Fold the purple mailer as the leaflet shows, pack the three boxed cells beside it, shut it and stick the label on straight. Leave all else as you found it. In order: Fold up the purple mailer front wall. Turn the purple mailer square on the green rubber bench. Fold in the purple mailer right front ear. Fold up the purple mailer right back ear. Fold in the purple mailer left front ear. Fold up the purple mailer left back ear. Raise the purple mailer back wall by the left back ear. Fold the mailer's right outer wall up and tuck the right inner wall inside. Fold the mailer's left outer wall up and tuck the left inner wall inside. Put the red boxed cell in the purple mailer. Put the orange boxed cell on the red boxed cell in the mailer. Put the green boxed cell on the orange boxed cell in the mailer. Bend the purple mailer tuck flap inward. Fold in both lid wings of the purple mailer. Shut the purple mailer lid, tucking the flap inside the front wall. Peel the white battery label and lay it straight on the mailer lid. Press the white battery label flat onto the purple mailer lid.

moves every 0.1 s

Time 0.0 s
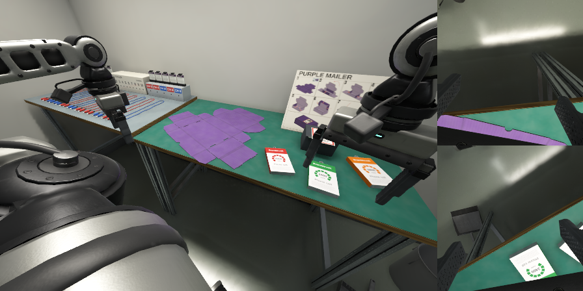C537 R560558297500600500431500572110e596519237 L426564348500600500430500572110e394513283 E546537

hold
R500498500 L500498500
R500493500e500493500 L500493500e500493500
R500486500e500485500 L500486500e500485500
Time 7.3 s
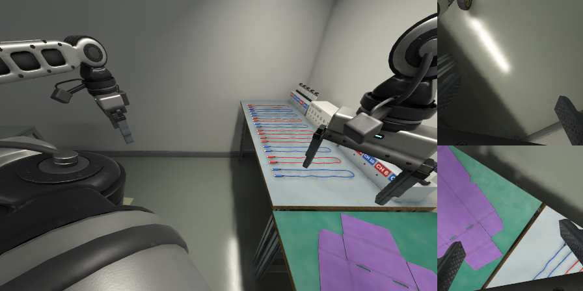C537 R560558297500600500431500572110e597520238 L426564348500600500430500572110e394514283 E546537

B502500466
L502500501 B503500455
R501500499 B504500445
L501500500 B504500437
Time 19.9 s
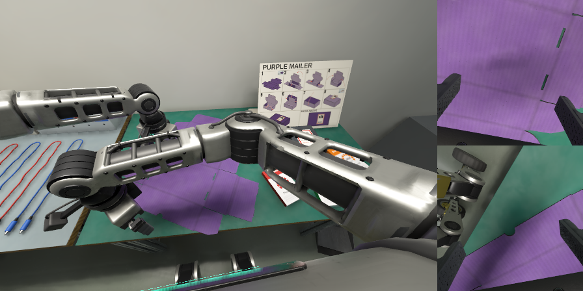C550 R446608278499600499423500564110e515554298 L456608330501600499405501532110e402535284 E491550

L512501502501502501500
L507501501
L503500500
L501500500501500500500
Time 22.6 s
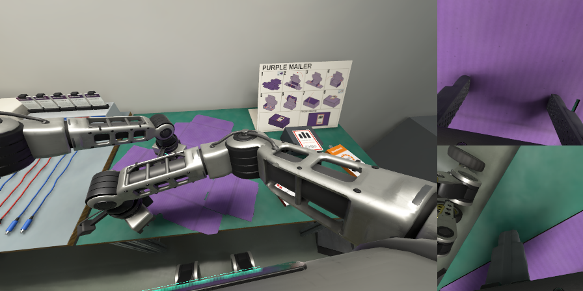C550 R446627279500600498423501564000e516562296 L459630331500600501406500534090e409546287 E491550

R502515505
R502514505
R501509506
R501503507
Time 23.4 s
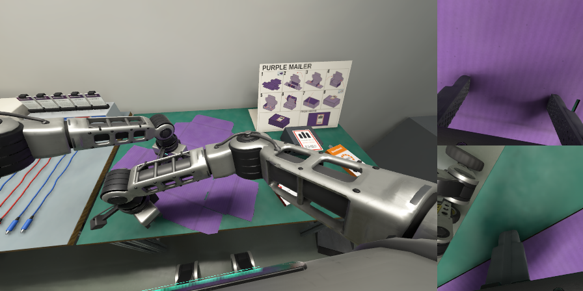C550 R447631282499600497422501563000e518564296 L459630331500600501406500534090e409546288 E491550

R503496511510501498500
R503493512516501497500
R504491513519502498500e495497498
R504488514521502500500e498505496
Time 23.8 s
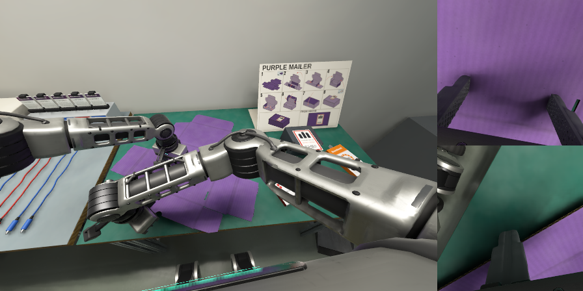C550 R447628283500599514422491562000e516562296 L459630331500600501406500534090e409546288 E491550

R505486516522503501500e500509494
R506484519522504501500e500508495
R510485525521504501500e502499502
R516487531519503501500e506489511
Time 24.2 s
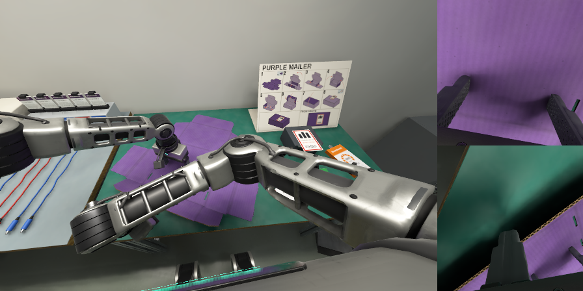C550 R449619287496589545425468558000e515564294 L459630331500600501406500534090e409546288 E491550

R532489534516499496500e516486519
R548494534511495489500e526487524
R548498527505491486500e528488522
R545502523502491485500e526490518
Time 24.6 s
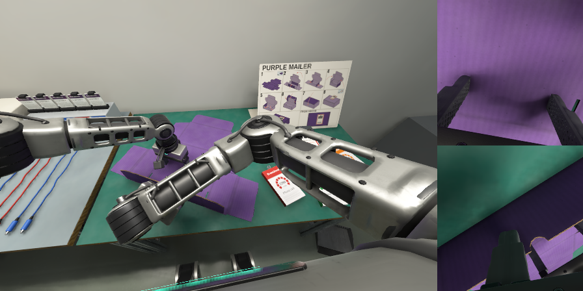C550 R466617298503583556415472545000e524558303 L459630331500600501406500534090e409546287 E491550

R539506519500492485500e522491514
R532508516498492486500
R527510513497493488500
R524511511497494489500
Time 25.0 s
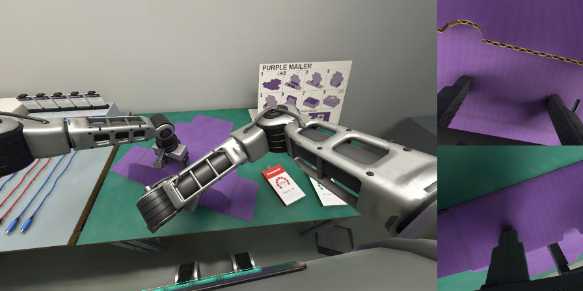C550 R479620303511583555407489535000e533555307 L459630331500600501406500534090e409546287 E491550

R515508507
R507504504499499497500
hold
hold
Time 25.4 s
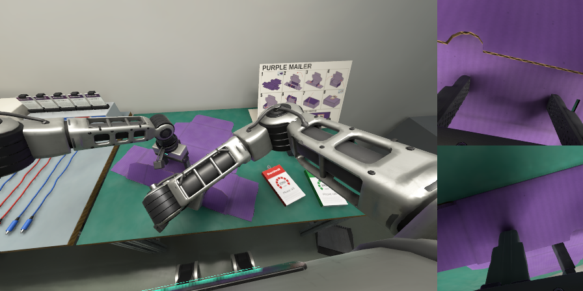C550 R480621304512583554406492533000e535555308 L459630331500600501406500534090e409546287 E491550

hold
hold
R499491499494490492511 L499515496
R495480495487478486522e496478506 L500513497
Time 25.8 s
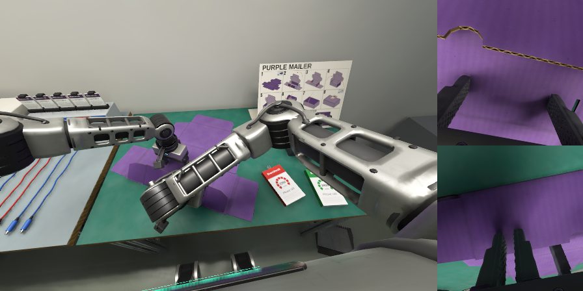C550 R480618303513585550403501523022e534554308 L459630330500600500406500534090e409546287 E491550

R491476493485472485500e494473506 L500512497
R489479492486471486511
R488485492488469487500
R488490492489468488511
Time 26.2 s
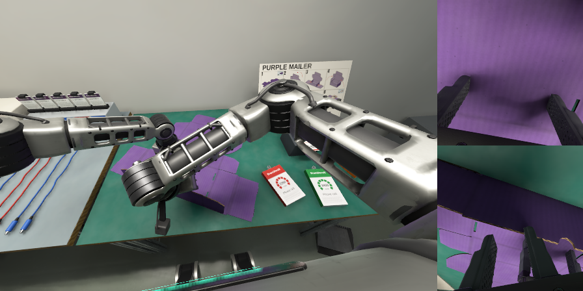C550 R475610299512592539405522477044e532544310 L459630330500600500406500534090e409546287 E491550

R488495492490468489500
R488497493491468491512
R488498493491467491500e493490499
R488498493491467491510e491490498
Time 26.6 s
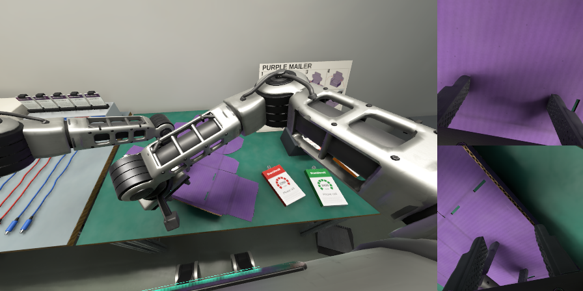C550 R471608296509595532427527437056e529540310 L459630330500600500406500534090e409546287 E491550

R489500493491469491500e493494498
R491502494492471492495e492497497
R494510498494478494500
R497520502496486496484
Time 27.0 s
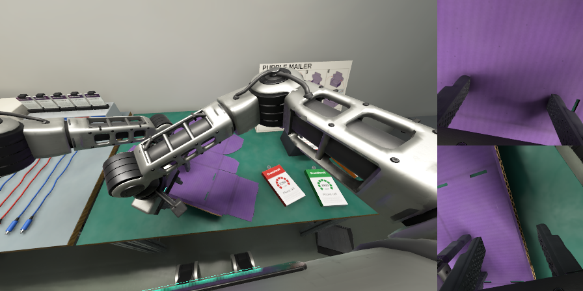C550 R467611293509597524464525410050e526538309 L459630330500600500406500534090e409546287 E491550

R500528506
R502530507
R502520505500500500500
hold
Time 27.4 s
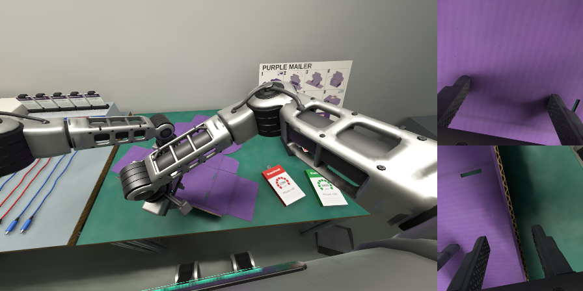C550 R468620295509597523468525409050e526544308 L459630330500600500406500534090e409546287 E491550

R500501502
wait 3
R499501501500500500495
hold
R500501500499500500495
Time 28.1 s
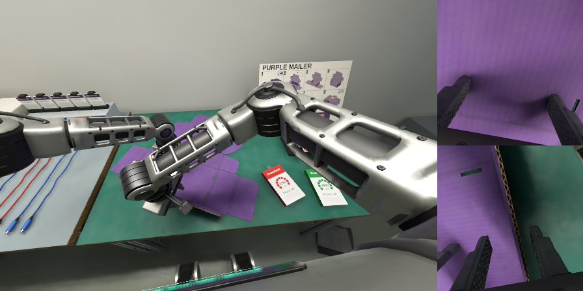C550 R467620295509597523467525409045e526544308 L459630330500600500406500534090e409546287 E491550

hold
R500501501500500500495
hold
R500500501500500500495
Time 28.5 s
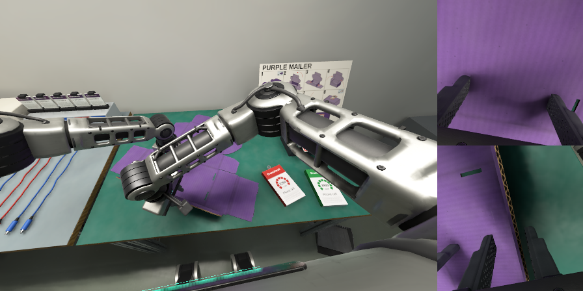C550 R468620295509597523467525409035e526544308 L459630330500600500406500534090e409546287 E491550

hold
R500501501500500500495
hold
R500501501500500500495
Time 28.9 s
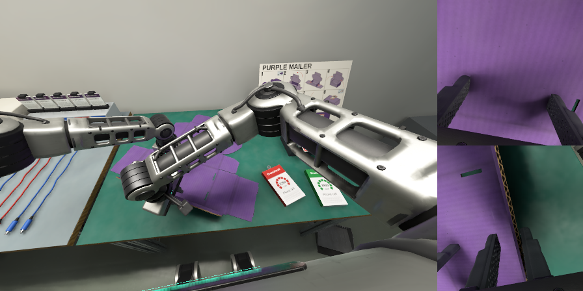C550 R468620295509597523467525409025e526544308 L459630330500600500406500534090e409546287 E491550

hold
R499500501499500500495
hold
R500501501500500500495
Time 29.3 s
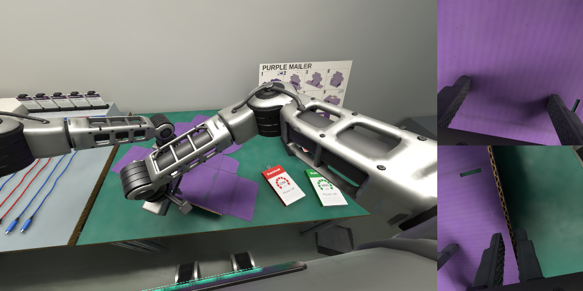C550 R467620295509597523467524409015e526544308 L459630330500600500406500534090e409546287 E491550

hold
R500501501500500500497
hold
R500501501500500500497
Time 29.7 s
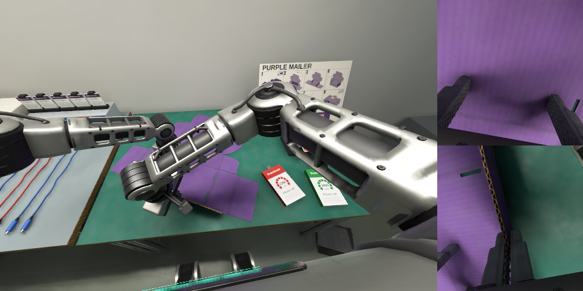C550 R468620295508597523467525409004e526544308 L459630330500600500406500534090e409546287 E491550

hold
L500509497
L500504498
L500499499
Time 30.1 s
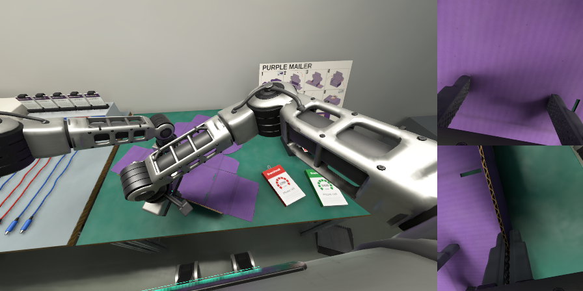C550 R468620295508597523467525409003e526544308 L459630330500600500406500534090e409546287 E491550

R500501502500500500505 L500494500
R503501503500497500500 L500492502500497500500
R509501506500493500500 L501495503500493500500
R514501508500489500500 L502499502500490500500
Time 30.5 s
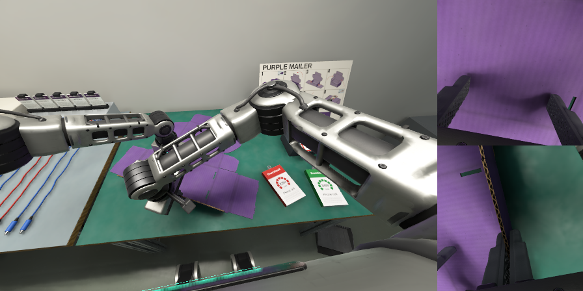C550 R468620296508597523470524408003e529543309 L459628330500600499405500531090e409545287 E491550

R516500509500488499500 L502501502500489500500e503498502
R515500509500488499500 L501501502500488500500
R514501508500488500500 L501501503500488500500
R514501508500488500500 L502501502500489500500
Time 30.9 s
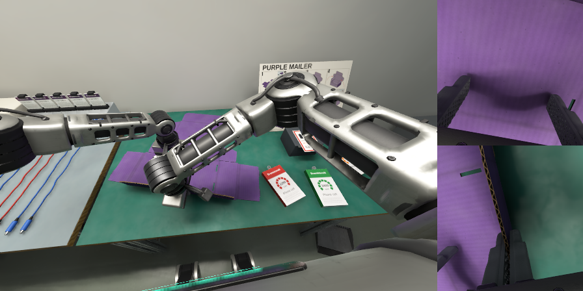C550 R476620300503597525489525404003e537541312 L460628331500600499401500512090e410545287 E491550

R515500509500489499500e516492505 L502501502500489500500
R515500509499489499500e517490505 L502501502500489500500
R514501509499488500500 L502501502500488500500
R511501506500491500500 L501504501500491500500
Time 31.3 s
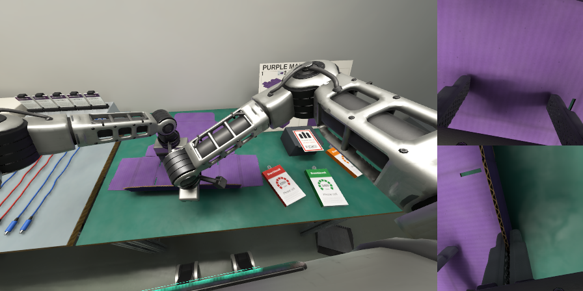C550 R482620303498597524505524403003e544537314 L461628332500600499400500495090e411546288 E491550

L500510500
R501500501500499499500 L499514498
L499515496500500500500
L499518496
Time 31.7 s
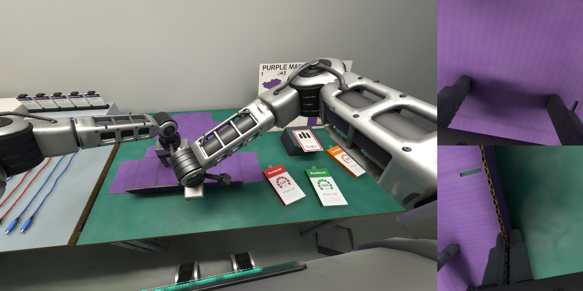C550 R483620305498597525509525404003e546537315 L460630333500600500400500491090e411547288 E491550

hold
L499519495
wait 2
R500500501499500499532
R500498501499501499500
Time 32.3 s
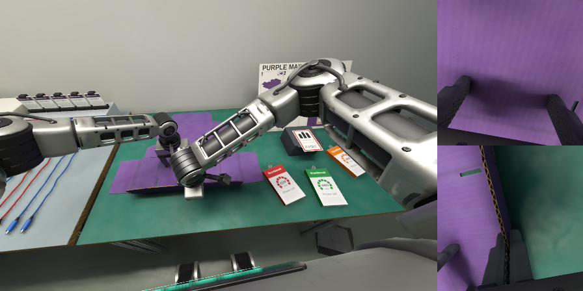C550 R483620305498597525509525404003e546537315 L460630333500600501400500491090e411547288 E491550

R500484498
R501471494500501500494
R506472491501507503500
R511481490501515506483
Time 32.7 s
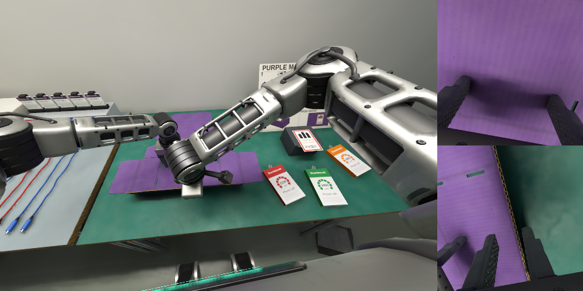C550 R484611302497597525503526403029e548532315 L460630333500600501400500491090e411547288 E491550

R516493490502523510500
R521502490502529513491
R523506489502532514500e522516499
R523507489502533514493e521519498
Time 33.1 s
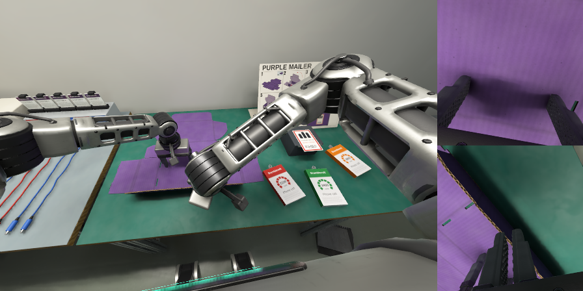C550 R493609297491595531461525412007e557536315 L460630333500600501400500491090e411547288 E491550

R521509492501532514500e521524495
R519511496500531514500e524525494
R517513500499530515500e525524491
R516514502498529515500
